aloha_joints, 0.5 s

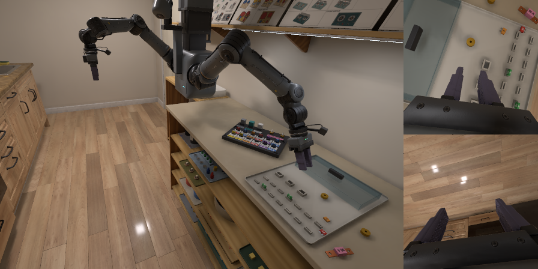R joints 136 5 -132 70 -75 54 145, 566 -113 280, 0 0 -100, 0 100 0, 94. L joints -11 127 -124 97 38 3 11, -158 811 98, -9 48 -87, 98 19 1, 31. Torso joints 600. Base. Camera 510 1234 572, -38 -79 -47, -91 41 5
[-0.200, 2.215, -2.156, 1.698, 0.668, 0.045, 0.199, 0.33, 2.370, 0.091, -2.306, 1.225, -1.305, 0.951, 2.525, 1.00, 0.600, 0.000, 0.000, 0.000]

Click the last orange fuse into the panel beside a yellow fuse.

[-0.093, 1.984, -2.158, 1.241, 0.659, 0.009, 0.214, 0.33, 2.370, 0.091, -2.306, 1.225, -1.305, 0.950, 2.526, 1.00, 0.600, 0.000, 0.000, 0.000]
